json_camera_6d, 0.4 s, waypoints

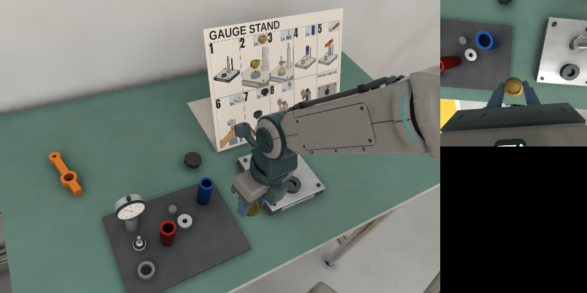R 64 120 687, -15 62 77, 78 -40 48, 39. Base. Camera 1537, 15 -63 -77
{"arm": {"position": [0.064, 0.120, 0.687], "rotation": [-0.601, -0.675, 0.428, 0.784, -0.395, 0.479], "gripper": 0.039}, "base": [0.000, 0.000, 0.000]}

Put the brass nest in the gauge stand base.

{"arm": {"position": [0.162, 0.062, 0.738], "rotation": [-0.601, -0.675, 0.428, 0.786, -0.400, 0.472], "gripper": 0.000}, "base": [0.000, 0.000, 0.000]}
